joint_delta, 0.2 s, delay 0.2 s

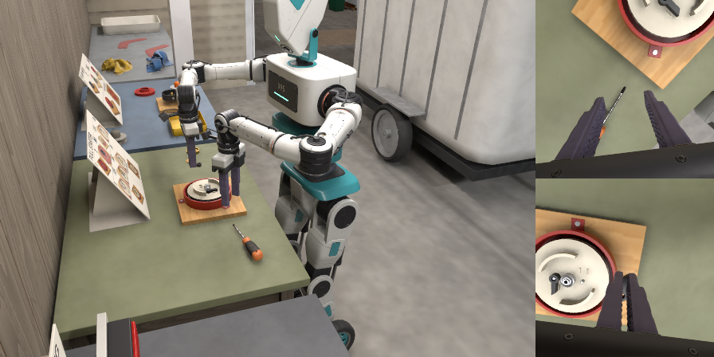R joints 87 31 -85 100 -92 94 -100, 449 -110 973, 0 0 -100, -18 -98 1, 7. L joints 86 43 -85 112 88 -93 17, 419 163 971, 1 0 -100, -79 -61 0, 56. Torso joints 401. Base. Camera 886 1314 1745, -40 -77 -50, -89 46 0

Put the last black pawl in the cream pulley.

R478381482419469474537493 L467673484507473543012500 T501 B500500500
